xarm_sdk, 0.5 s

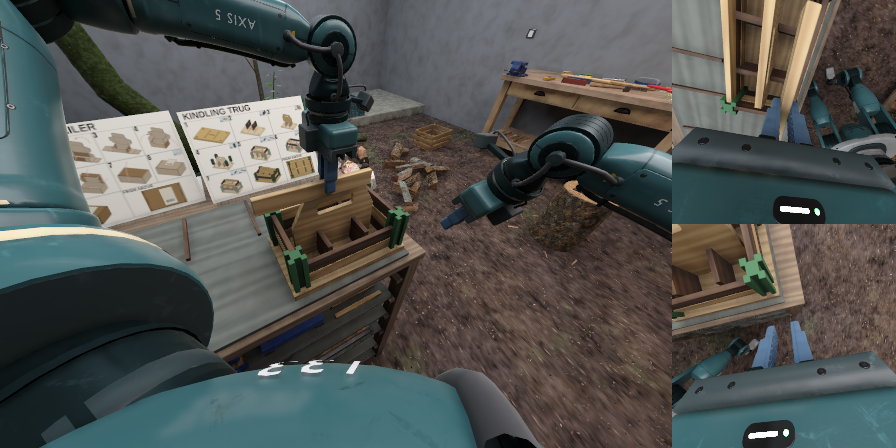R 511 -6 185, 23 36 -91, 84 -54 0, 20. L 418 232 251, -3 2 -100, -54 -84 0, 11. Base. Head 29 43. Camera 102 40 489, 64 35 -68, 48 -88 0
right.set_servo_cartesian([511.3, -5.9, 184.6, -179.9, -25.0, 57.3])
right.set_gripper_position(154)
left.set_servo_cartesian([418.0, 231.5, 251.0, -179.8, 1.8, -32.4])
left.set_gripper_position(86)
base.move(0.0, 0.0, 0.0)
head.move(28.7, 43.0)

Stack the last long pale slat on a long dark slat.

right.set_servo_cartesian([511.6, -6.2, 184.4, -179.8, -25.0, 57.3])
left.set_servo_cartesian([444.2, 171.1, 180.8, -180.1, 1.5, -31.9])
left.set_gripper_position(1)
base.move(0.0, 0.1, 0.0)
head.move(28.6, 43.0)
